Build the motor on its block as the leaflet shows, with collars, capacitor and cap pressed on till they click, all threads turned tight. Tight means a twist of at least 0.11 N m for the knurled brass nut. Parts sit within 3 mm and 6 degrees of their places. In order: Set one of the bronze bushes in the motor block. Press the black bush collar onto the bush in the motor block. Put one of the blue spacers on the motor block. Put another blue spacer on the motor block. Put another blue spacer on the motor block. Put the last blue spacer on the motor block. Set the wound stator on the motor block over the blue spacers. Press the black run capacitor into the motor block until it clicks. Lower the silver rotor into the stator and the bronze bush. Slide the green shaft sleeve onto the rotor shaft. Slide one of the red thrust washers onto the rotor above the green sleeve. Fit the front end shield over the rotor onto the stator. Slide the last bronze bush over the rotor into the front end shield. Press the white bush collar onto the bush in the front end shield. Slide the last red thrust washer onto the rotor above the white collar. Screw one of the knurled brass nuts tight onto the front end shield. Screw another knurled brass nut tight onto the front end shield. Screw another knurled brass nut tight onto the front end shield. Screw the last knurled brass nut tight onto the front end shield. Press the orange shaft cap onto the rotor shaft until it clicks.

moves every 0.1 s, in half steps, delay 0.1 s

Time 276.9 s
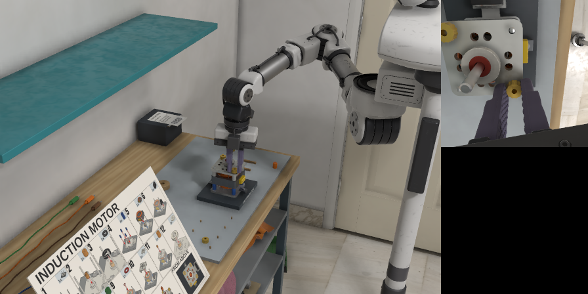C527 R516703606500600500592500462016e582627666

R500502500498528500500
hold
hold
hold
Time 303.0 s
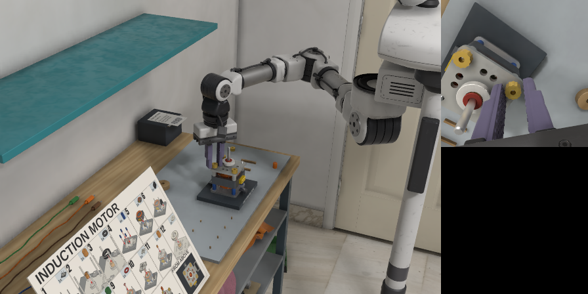C527 R502703612500600500429500430021e574647667

R500500500502380500500
R500500500500378500500e498510500
R500500500500378502500
R502500500500382502488e502504500
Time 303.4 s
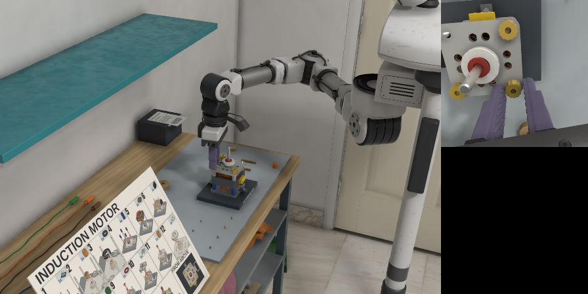C527 R502703612500600500498500400021e573650667

R502500500500420500500
R500500502500466500500
hold
R500500500500504500500
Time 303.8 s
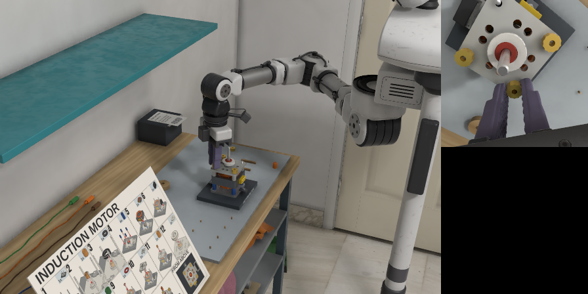C527 R502703612500600500544500410016e574650667

R500500500500542500500
R500500500500588500500
R500500500500614500500e498488498
R500500500500620498500
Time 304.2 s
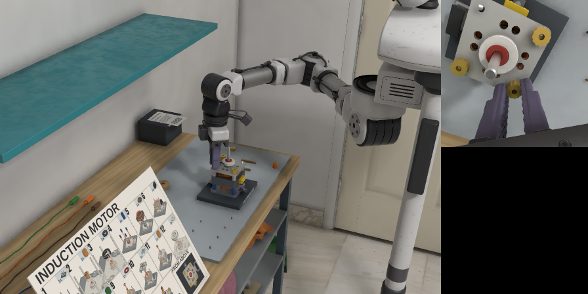C527 R502703612500600500493500400016e574650667

R500500500500622498500e500486500
R500500500498622500500
R500500500500622500500e502486500
R500500500500622498500e498484498
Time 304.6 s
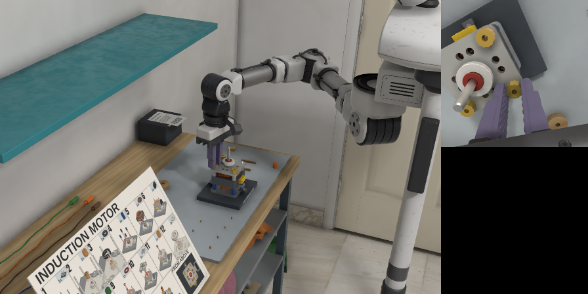C527 R502703612500600500425500434016e574647667

R500500498498622498500e500482498
R498500498498622500500
R498500498500622500500e502484500
R498500500500622500500
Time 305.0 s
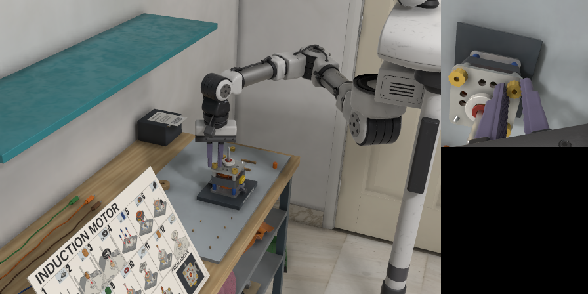C527 R502703612500600500402500518016e574644667

R498500500500622500500e500484498
R498500498498622500500
R498500498498622500500e500478496
R498500498498622500500
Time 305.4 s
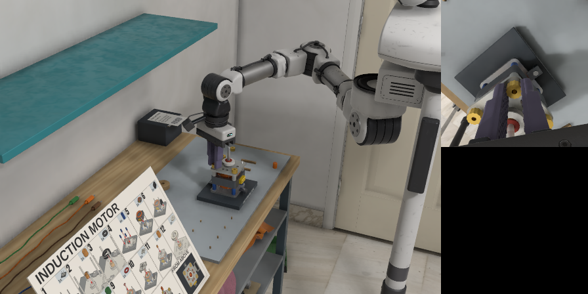C527 R502703612500600500452500588016e574640667

R498500500500622500500e500478496
R498500500498622500500
R498500500498622500500e500482496
R498500500498622500500e500476494
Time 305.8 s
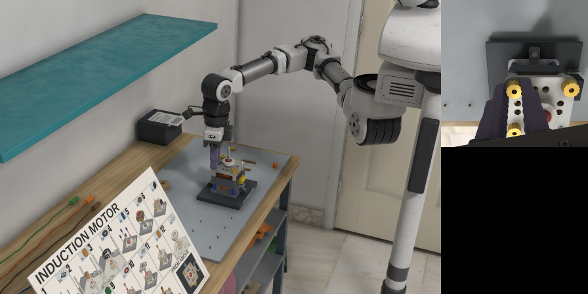C527 R502703612500600500538500592016e574636666

R498500500500622500500
R498500500500622500500e500476494
R498500500498622500500
R498500500498622500500e500472492
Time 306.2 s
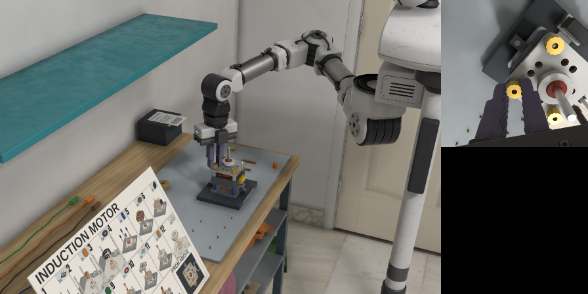C527 R502703612500600500596500528016e575631665

R500500500500622498500
R500502500500618498510e498470490
R500502500500582500505
R500500500500536500500
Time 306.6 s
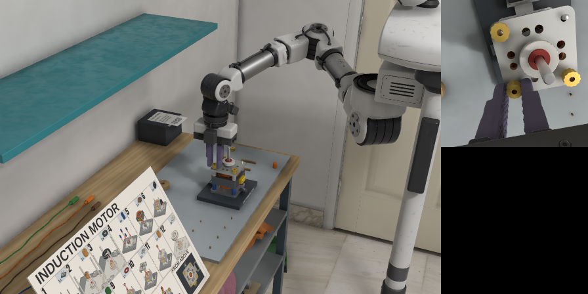C527 R502703612500600500584500446016e574625663

hold
hold
R500500500
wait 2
R500500500500450500500
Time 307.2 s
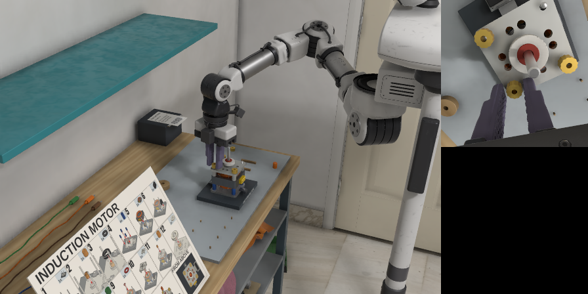C527 R502703612500600500580500440021e574625663

R498500498500402502500e500524508
R498500500500380502500
R500500500502380500500e496526506
R500500500502380500500e498522506
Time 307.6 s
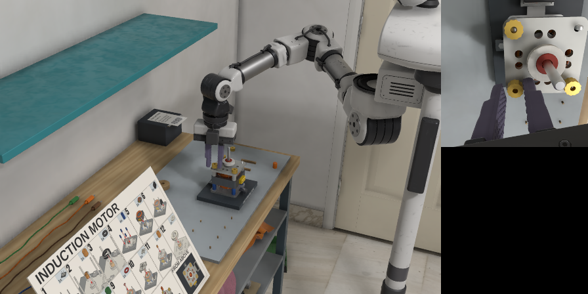C527 R502703612500600500599500514021e574631665

R500500500500378500500
R500500500500378500500e500524506
R500500500500380502500
R500500500500380502500e502518504
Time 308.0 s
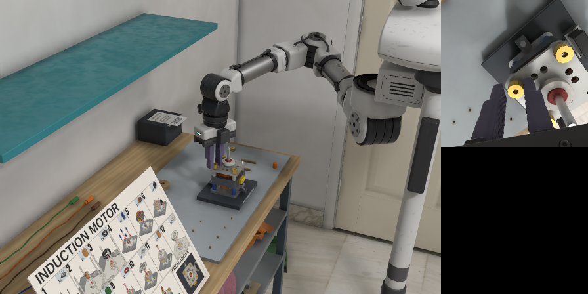C527 R502703612500600500561500580021e574636666

R500502500500380500500
R500500500502378500500e496516502
R500500500502378500500
R500500500502380502500e496516500
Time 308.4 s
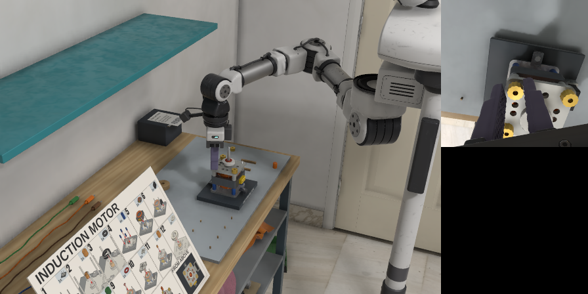C527 R502703612500600500477500597021e574640666

R500500500500380502500
R500500500500380500500e500514502
R500500500500378500500
R500500500502378500500e496512500
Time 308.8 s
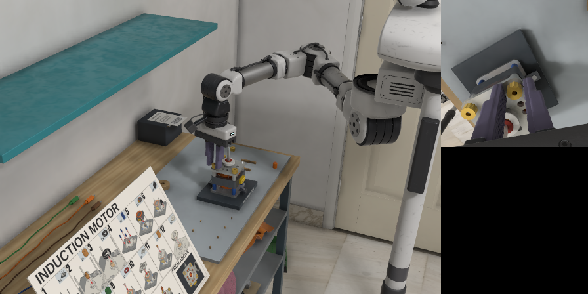C527 R502703612500600500410500544021e574644667

R500500500502380502500
R500500500500380502500e500508500
R500500500500380500500
R500500502502380500500e498508500
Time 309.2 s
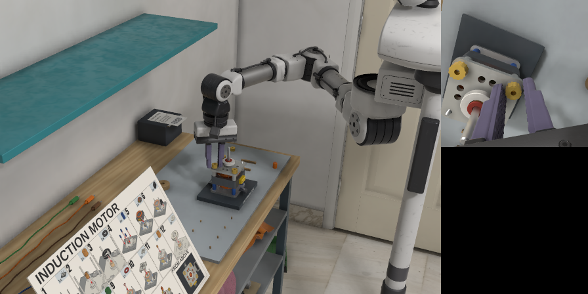C527 R502703612500600500414500448021e574647667

R500500500500378502500
R500500500500378500500e498510500
R500500500500380500500
R500500500502380502500e500506500
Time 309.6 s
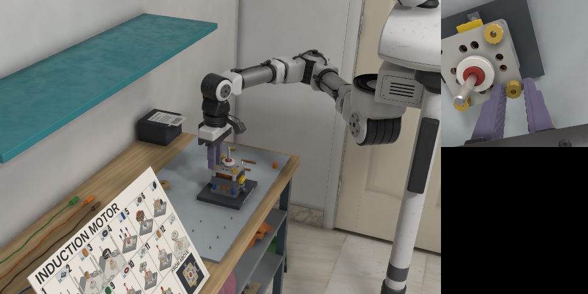C527 R502703612500600500475500403021e573649667

R502500500500386502488
R502500502500428500500
R500500502500474500500
hold
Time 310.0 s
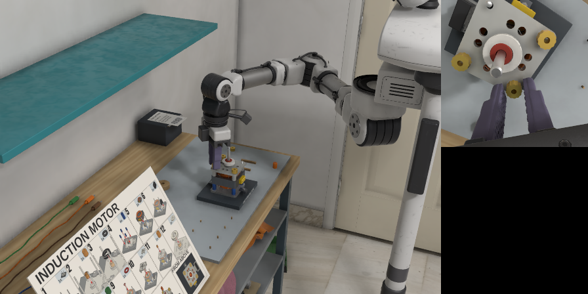C527 R502703612500600500539500408021e574651667

hold
hold
R500500500500508500500
R500500500500548500500e498490498
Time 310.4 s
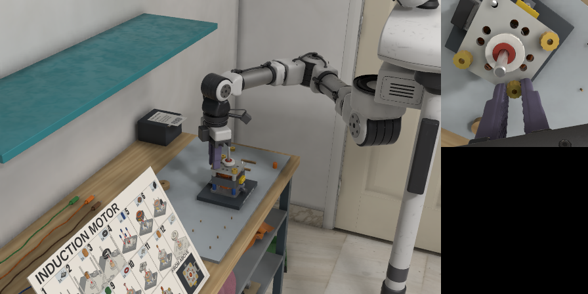C527 R502703612500600500539500408016e574651667

R500500500500594500500
R500500500500616500500e498488498
R500500500500620498500
R500500500498620498500e502486500
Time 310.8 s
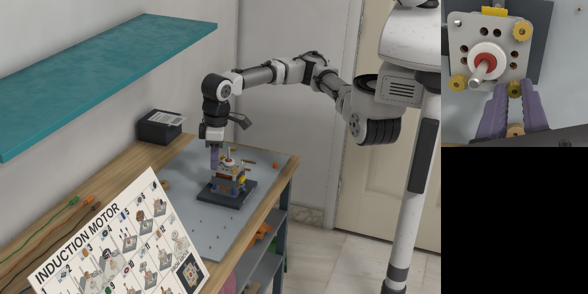C527 R502703612500600500463500407016e574649667

R500500500498620500500
R500500500500620500500e502488500
R500500500500622500500
R500500498500622500500e502484500
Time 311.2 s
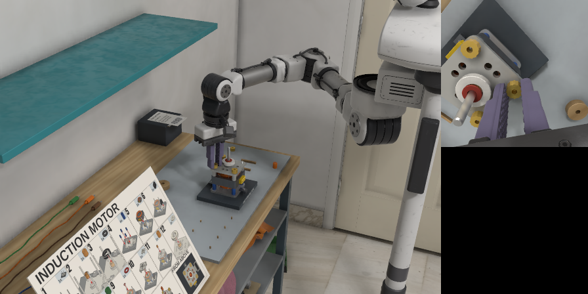C527 R502703612500600500409500460016e574647667

R500500498498620498500
R500500498498620498500e500482498
R498500500498620500500
R498500500500620500500e500482498
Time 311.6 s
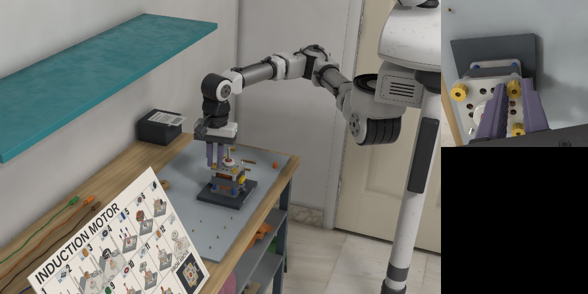C527 R502703612500600500411500545016e574643667

R498500498500622498500
R498500498498622500500e502482498
R498500498498620500500
R498500500498620500500e504480498
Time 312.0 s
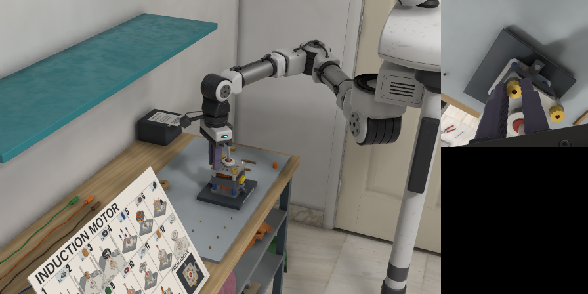C527 R502703612500600500490500599016e574639666

R498502500500620500500
R498502500500622500500e500478496
R498502500498622500500
R498502500498620500500e502478496
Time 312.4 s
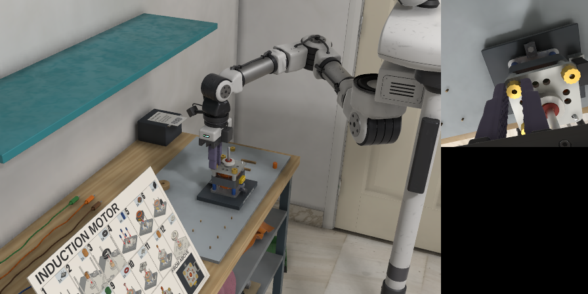C527 R502703612500600500562500578016e574635666

R498502500500620500500
R500502500500620500500e500474492
R500502500500622500500
R500502500498622498500e500474492
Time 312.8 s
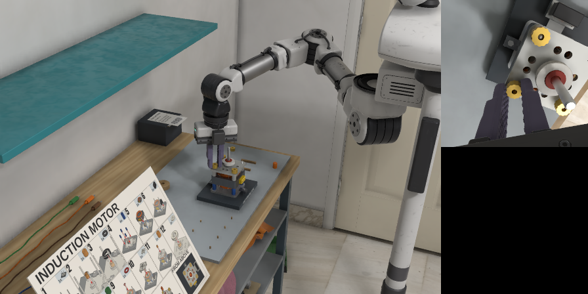C527 R502703612500600500600500502016e575630664

R500502500498612498510
R500502500500572500505
hold
hold
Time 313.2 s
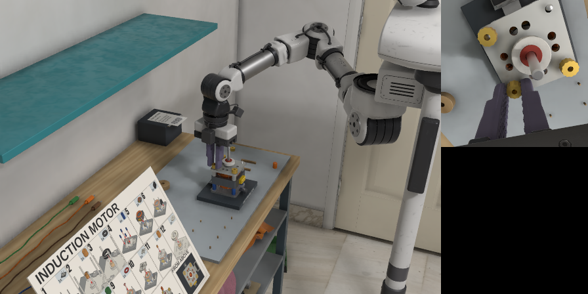C527 R502703612500600500580500440025e575626663

hold
R500498500500500500500
hold
hold
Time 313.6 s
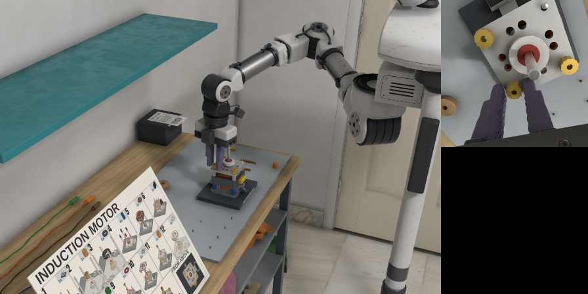C527 R502703612500600500580500440021e575626663

hold
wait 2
R498502500500450500500e498510502
R498502498500402500500
R498500498500382500500e498526508
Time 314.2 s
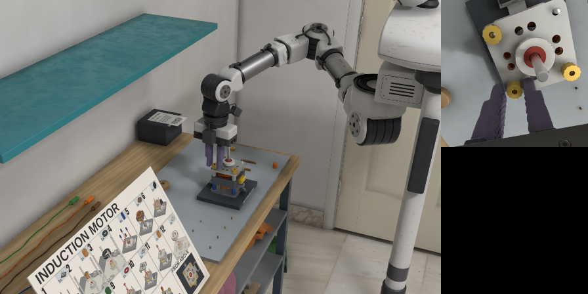C527 R502704612500600500596500471021e574629664

R500498500500380502500
R500500500500378502500e500524506
R500502500502378500500
R500500500502378500500e496522504
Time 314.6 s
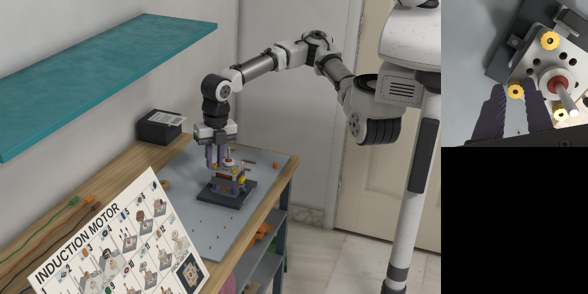C527 R502703612500600500583500556021e574634665

R500498500500380500500
R500500500500380502500e502516504
R500502500500380502500
R500500500502378500500e500516504
